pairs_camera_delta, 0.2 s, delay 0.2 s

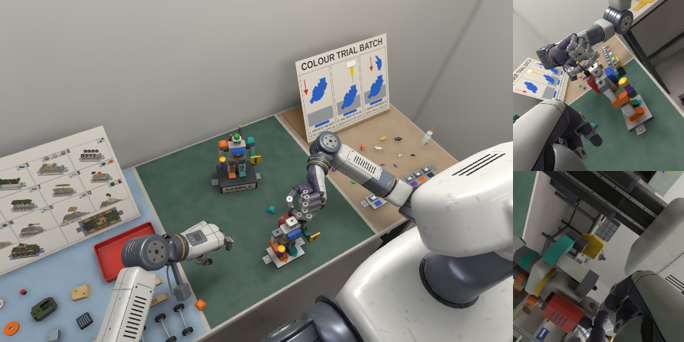R 87 106 906, -84 47 -26, 54 72 -44, 0, tips 18 40 106, 20 53 108, 7 45 63, -10 43 56, -22 42 51. L -94 206 859, 16 48 86, -80 57 -17, 25, tips 14 -19 124, 15 -75 125, 6 -43 74, -10 -40 66, -21 -39 59. Base. Camera 960, 5 -61 -79

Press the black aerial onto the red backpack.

R: position x=+0 y=+2 z=+3 grip=+1 thumb thumb_x=+1 thumb_y=+5 thumb_z=-2 index index_x=+1 index_y=-7 index_z=-5 middle middle_x=+0 middle_y=+0 middle_z=+1 ring ring_x=+0 ring_y=-1 ring_z=+1 little little_x=+1 little_y=+0 little_z=+1 | L: position x=+0 y=+0 z=+0 grip=-1 thumb thumb_x=+0 thumb_y=+0 thumb_z=+0 index index_x=+0 index_y=+0 index_z=+0 middle middle_x=+0 middle_y=+0 middle_z=+0 ring ring_x=+0 ring_y=+0 ring_z=+0 little little_x=+0 little_y=+0 little_z=+0 | base forward=+0 left=+0 turn_left=+0.0
